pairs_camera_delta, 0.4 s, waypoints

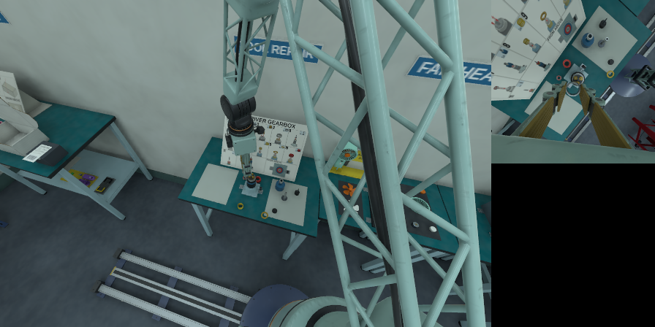R 2 21 857, 8 61 79, 22 76 -61, 36. Camera 864, 0 -61 -79

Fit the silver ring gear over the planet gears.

position x=+20 y=-2 z=-13 rotation rx=-0.8 ry=-12.2 rz=-10.7 grip=-12
